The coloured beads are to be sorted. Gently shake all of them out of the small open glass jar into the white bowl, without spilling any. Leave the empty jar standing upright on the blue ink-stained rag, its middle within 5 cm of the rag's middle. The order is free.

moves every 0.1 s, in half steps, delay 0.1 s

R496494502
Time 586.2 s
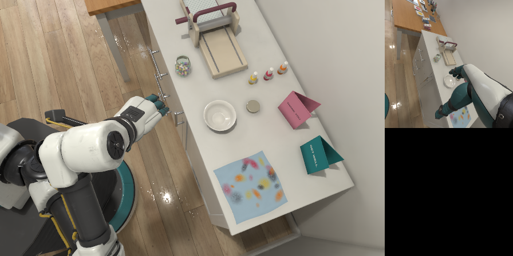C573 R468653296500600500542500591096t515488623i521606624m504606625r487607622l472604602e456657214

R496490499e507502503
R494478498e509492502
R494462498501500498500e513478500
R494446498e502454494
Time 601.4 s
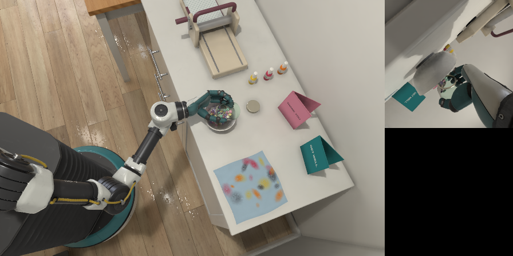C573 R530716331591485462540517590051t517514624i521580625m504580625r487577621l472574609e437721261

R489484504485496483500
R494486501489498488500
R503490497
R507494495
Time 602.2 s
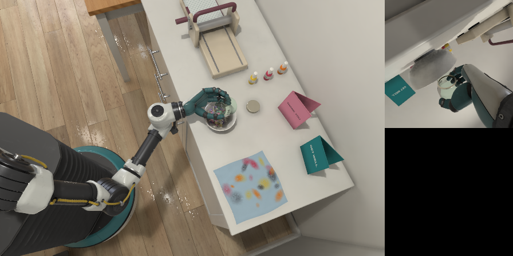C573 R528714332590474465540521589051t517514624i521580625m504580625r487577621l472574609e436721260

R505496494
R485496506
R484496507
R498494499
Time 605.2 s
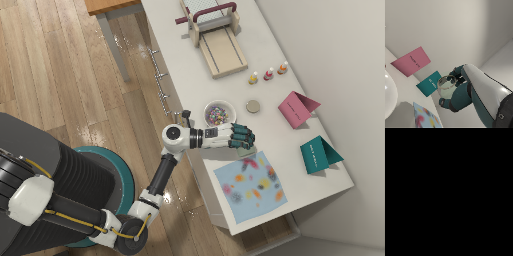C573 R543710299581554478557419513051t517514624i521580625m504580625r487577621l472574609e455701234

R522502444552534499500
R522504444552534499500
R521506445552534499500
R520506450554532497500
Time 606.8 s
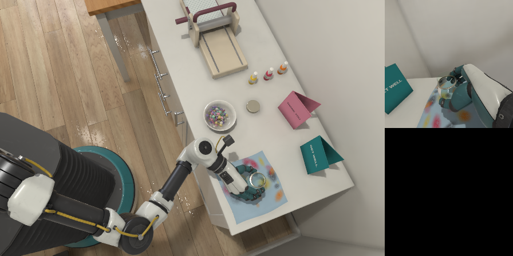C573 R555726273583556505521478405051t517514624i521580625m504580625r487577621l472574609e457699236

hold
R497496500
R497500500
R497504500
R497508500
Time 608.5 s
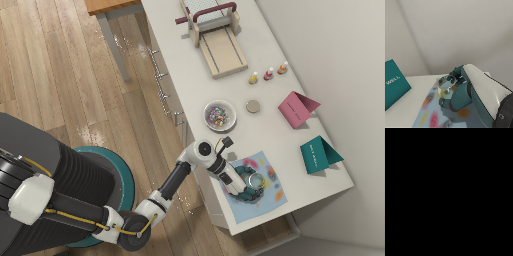C573 R555729273583556505521478405051t517514624i521580625m504580625r487576621l472574609e456701237

Rt500499500i500501500m500501500r500501500l500501500
Rt500497500i500503500m500503500r500503500l500503500
R494494501t500496500i500505500m500505500r500505500l500506500
Rt499485499i500514500m500514500r500515500l500517499
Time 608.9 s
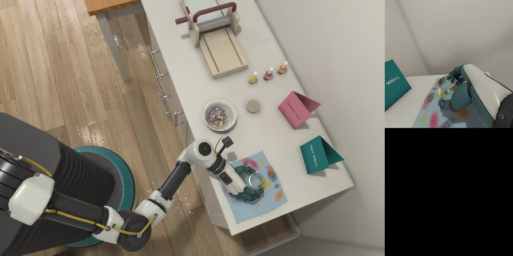C573 R555729273583556505521478405058t517510625i521583625m504583626r487579621l472577609e456701237

R494490498t499477499i500520500m500523500r500524501l500523495
R496482499t499480498m500520499r500521500l500519494
R496466499l500512495
R493452499i500503499r500506499
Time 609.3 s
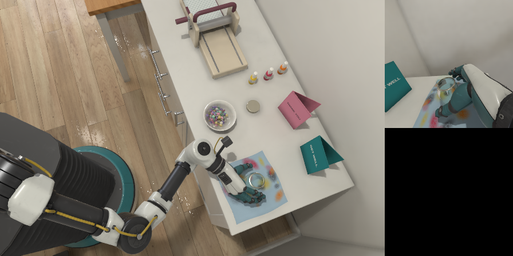C573 R554727273583556505521478405096t516489623i521603625m503605625r487602622l472599605e457700235

R493434499501504496500
R492424501501508493500l500502499
R492420501500514487500t500501500
R493420502501518483500
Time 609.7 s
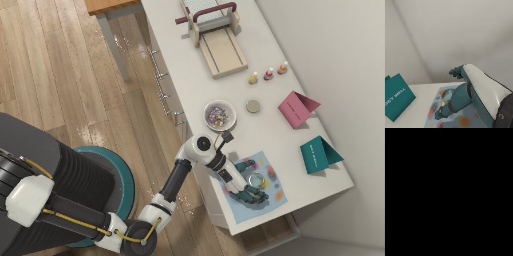C573 R553712272586552501515477404096t516487623i521605624m503606625r487606622l472604602e462691232

R496418502501518483500
R496420502501516486500
R494428501502510488500
R494442501501506493500
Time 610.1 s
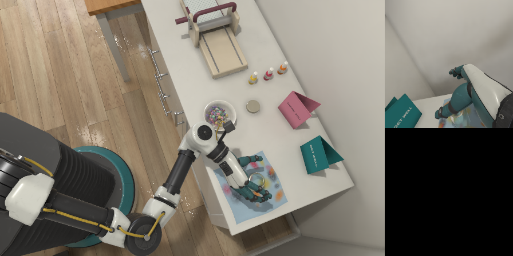C573 R553697272590543492502477403096t515488623i521605624m503606625r487606622l472605602e465688235

R498458499
R498474499
R497486500
R497494500
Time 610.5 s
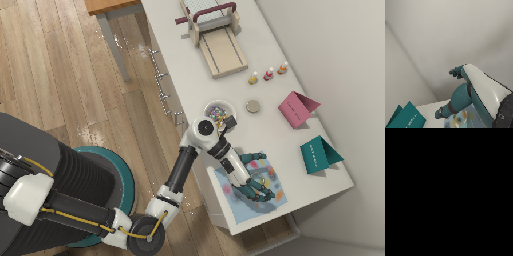C573 R553691272590542491501477403096t515488623i521605624m503606625r487606622l472605602e467684235

hold
hold
hold
hold
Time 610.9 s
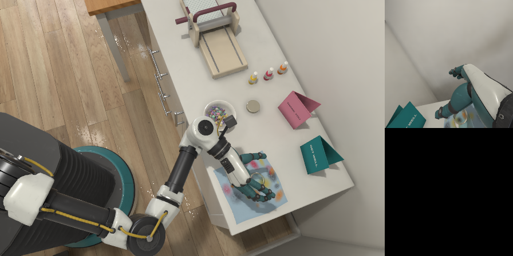C573 R553691272590542491501477403096t515488623i521605624m503606625r487606622l472605602e467684235

hold
hold
hold
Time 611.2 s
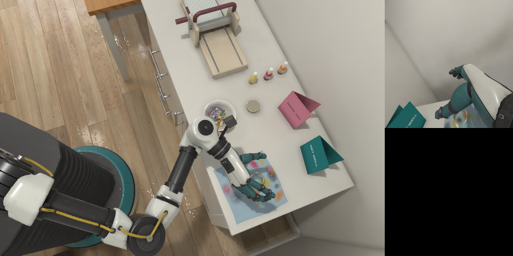C573 R553691272590542491501477403096t515488623i521605624m503606625r487606622l472605602e467684235

hold
hold
hold
hold
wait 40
done
